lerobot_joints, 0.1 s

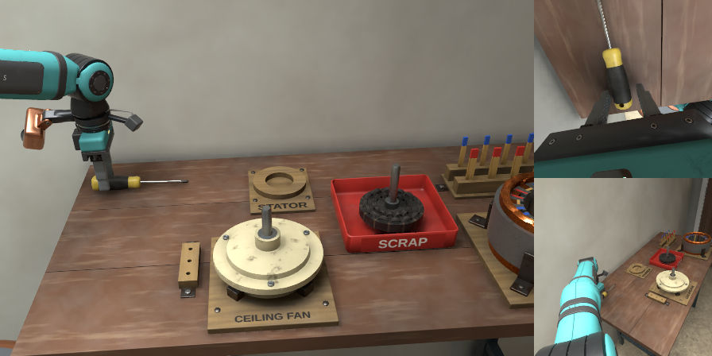R joints -71 -11 122 0 69 -132, 211 432 31, 0 0 -100, 39 -92 0, 46. Camera 841 -394 639, -26 80 -53, 95 30 -3
{"j1.pos": -70.9, "j2.pos": -11.2, "j3.pos": 122.4, "j4.pos": -0.1, "j5.pos": 69.0, "j6.pos": -132.2, "grip.pos": 41}

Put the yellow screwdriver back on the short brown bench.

{"j1.pos": -71.0, "j2.pos": -11.9, "j3.pos": 120.4, "j4.pos": -0.1, "j5.pos": 71.8, "j6.pos": -132.2, "grip.pos": 41}
